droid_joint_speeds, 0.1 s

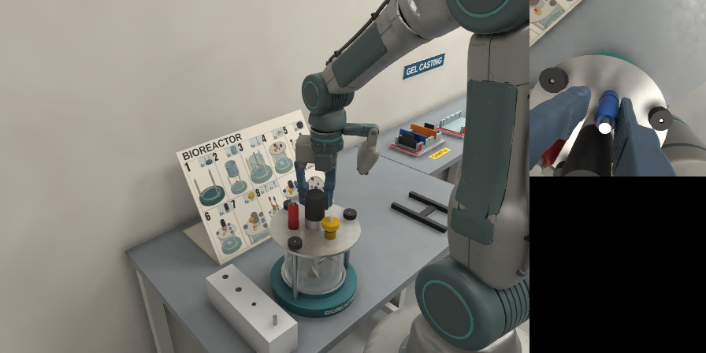R joints 13 2 127 0 51 -138, 390 -82 205, 0 -1 -100, -82 -58 0, 31. Torso joints 149. Base. Camera -100 491 698, 67 -56 -49, -66 -75 -4

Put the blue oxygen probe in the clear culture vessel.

[0.01, -0.07, -0.03, 0.00, 0.11, -0.01, 0.66, 0.001, 0.000, 0.000, 0.00]
